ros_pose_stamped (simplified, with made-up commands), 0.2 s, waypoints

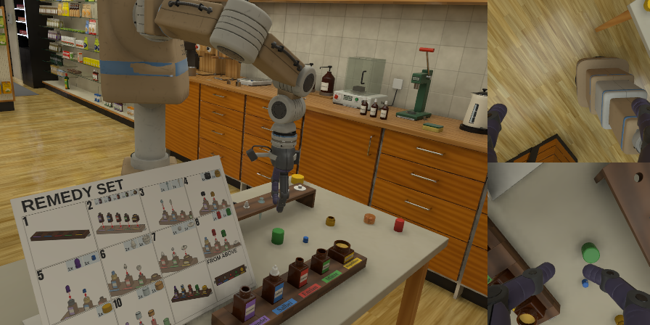R 307 -433 137, 0 -1 -100, 9 100 -1, 28, tips 0 -22 146, 0 22 147. L 344 323 418, 0 0 -100, 0 -100 0, 126, tips 0 75 146, 0 -74 147. Base. Camera 0 -1280 547, 23 92 -33, 97 -22 6
right_pose: {position: {x: 0.3073, y: -0.4327, z: 0.1366}, orientation: {x: 0.043, y: 0.999, z: -0.004, w: 0.001}}
right_gripper: {position: 0.0282}
right_thumb: {thumb_x: 0.0000, thumb_y: -0.0224, thumb_z: 0.1456}
right_index: {index_x: 0.0000, index_y: 0.0224, index_z: 0.1466}
left_pose: {position: {x: 0.3443, y: 0.3226, z: 0.4177}, orientation: {x: -1.000, y: -0.001, z: 0.001, w: 0.000}}
left_gripper: {position: 0.1261}
left_thumb: {thumb_x: 0.0000, thumb_y: 0.0745, thumb_z: 0.1460}
left_index: {index_x: 0.0000, index_y: -0.0741, index_z: 0.1465}
base: {forward: 0.0000, left: 0.0000, turn_left: 0.000}

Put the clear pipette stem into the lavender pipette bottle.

right_pose: {position: {x: 0.3104, y: -0.3734, z: 0.1366}, orientation: {x: -0.016, y: 1.000, z: 0.000, w: 0.001}}
right_gripper: {position: 0.0283}
right_thumb: {thumb_x: 0.0000, thumb_y: -0.0225, thumb_z: 0.1456}
right_index: {index_x: 0.0000, index_y: 0.0225, index_z: 0.1466}
left_pose: {position: {x: 0.3446, y: 0.3229, z: 0.4176}, orientation: {x: -1.000, y: -0.001, z: 0.001, w: 0.000}}
